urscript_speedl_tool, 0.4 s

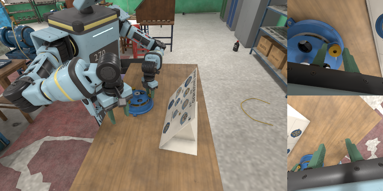R -117 430 426, 0 100 0, -78 0 -63, 50. L 2 656 841, 0 100 1, 59 0 -81, 38. Base. Camera 745, -4 62 79, 100 6 0

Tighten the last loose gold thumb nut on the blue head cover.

speedl(in_tool([0.000, 0.000, 0.000, 0.00, 0.00, 0.00]), a=5) # right
rq_move(139) # right
speedl(in_tool([0.000, 0.000, 0.002, -0.01, 0.00, 1.55]), a=5) # left
rq_move(255) # left
set_base([0.000, 0.000, 0.000])
